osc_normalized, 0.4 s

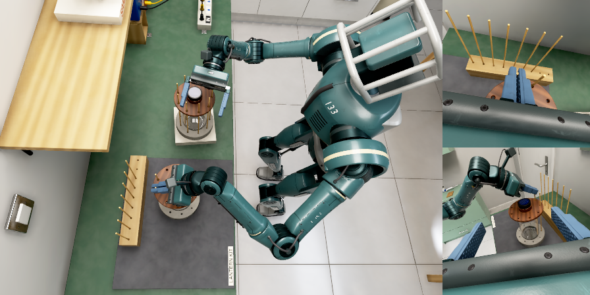R 511 72 1206, 20 94 -28, 98 -21 0, 110. L 631 306 1109, 80 -1 -60, -1 -100 0, 3. Base. Camera 499 523 1972, -6 -39 -92, -100 -4 9

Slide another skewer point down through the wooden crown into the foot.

[0.000, 0.000, 0.000, 0.000, 0.000, 0.000, -1.00, -0.002, 0.004, -0.002, -0.003, 0.007, 0.000, 0.68, 0.000, 0.000, 0.000]
